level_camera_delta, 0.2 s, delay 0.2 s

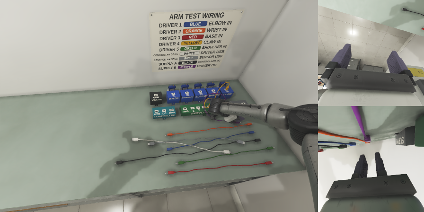R 451 590 384, 88 47 -5, 5 0 100, 23. L -386 254 10, 0 100 0, 98 0 17, 94. Base. Head -10 52. Camera 1472, 0 79 62, 100 0 0

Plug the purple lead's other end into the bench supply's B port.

R505534500500501500500 L500500500 B500500500 E500500
